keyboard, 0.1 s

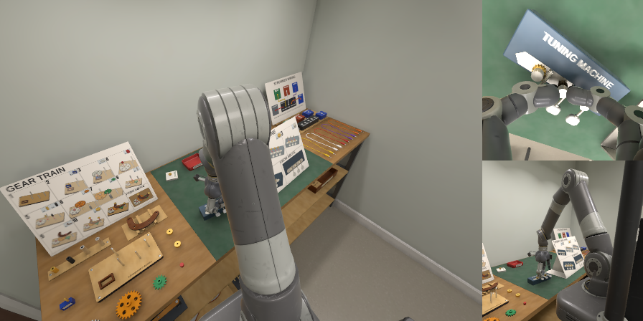R -99 719 537, 0 100 0, 42 1 91, 7, tips 0 -16 156, 30 118 162, 0 14 158, -30 120 162. Base. Camera 766, 0 65 76, 100 0 0

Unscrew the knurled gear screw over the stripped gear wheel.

> q11 x7 index 0 -3 2 middle 0 0 1 ring 0 -2 1
